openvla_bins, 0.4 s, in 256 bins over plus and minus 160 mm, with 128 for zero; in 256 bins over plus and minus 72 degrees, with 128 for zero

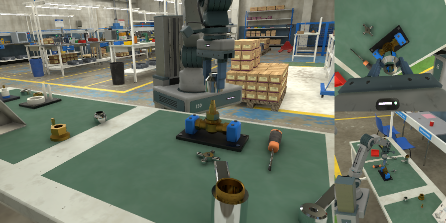R 135 -83 706, 4 95 31, -47 -26 84, 50. Base. Camera 325, -4 -95 -32

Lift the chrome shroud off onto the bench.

139 135 156 131 201 152 93 128 128 128
